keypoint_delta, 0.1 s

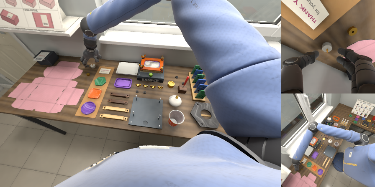R -402 588 705, -38 88 30, -76 -12 -64, 56, tips 0 -40 177, 15 39 178, -15 39 178. Base. Camera 647, 0 83 56, 100 0 0

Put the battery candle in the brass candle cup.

R500503501503500503496499497t500500500i500500500m500500500 B500500500
